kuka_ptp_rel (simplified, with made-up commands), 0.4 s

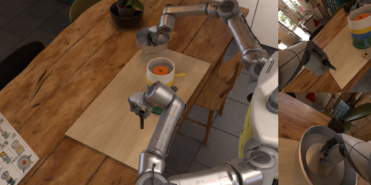R joints 84 86 -106 67 -97 44 -126, 659 -656 112, 0 -1 -100, 72 -70 1, 18, tips 16 32 133, 26 66 135, 7 68 136, -11 45 61. L joints 86 54 -58 131 72 -82 68, 550 31 304, -1 0 -100, -87 50 1, 20, tips 15 -30 134, 26 -66 136, 7 -66 135, -11 -47 60. Torso joints 643. Base. Camera 314 924 1396, 18 -67 -72, -97 -25 -1

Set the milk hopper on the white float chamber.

R: PTP_REL {A1 6.90, A2 3.55, A3 4.24, A4 -0.23, A5 2.05, A6 9.44, A7 -8.00}
R: GRIP(3.0)
L: GRIP(4.6)
